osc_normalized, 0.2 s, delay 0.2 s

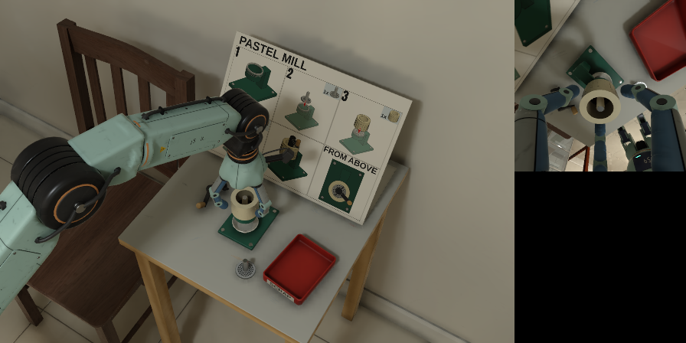R 608 -8 108, 0 -1 -100, -85 -53 0, 69, tips 0 -43 146, 37 21 147, -37 21 147. Base. Camera 136 -567 1128, 42 46 -79, 74 -67 0

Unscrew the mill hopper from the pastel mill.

[-0.001, 0.002, 0.000, -0.001, -0.001, -0.037, 0.03, 0.000, 0.000, 0.000, 0.000, 0.000, 0.000, 0.000, 0.000, 0.000, 0.000, 0.000, 0.000]
